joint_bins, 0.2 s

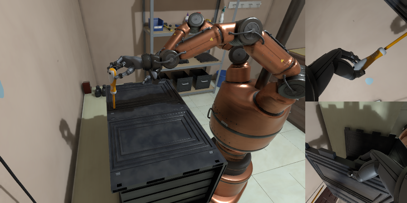R joints 40 46 29 97 -141 -18 -110, 610 -201 302, 71 70 0, 1 -1 -100, 13, tips 11 21 104, 17 46 105, 1 47 105, -12 47 103. L joints -39 60 -46 68 3 -18 -57, 771 46 515, 84 48 -25, -52 83 -18, 23, tips 12 -20 105, 20 -55 105, 5 -56 105, -8 -36 47. Torso joints 288. Camera 776 612 788, -21 -78 -59, -97 26 1

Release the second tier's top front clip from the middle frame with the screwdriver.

128 128 128 128 128 128 128 0 128 128 128 128 128 128 128 128 128 128 128 128 131 132 128 121 130 129 129 26 128 128 128 128 128 128 128 128 128 128 128 128 128
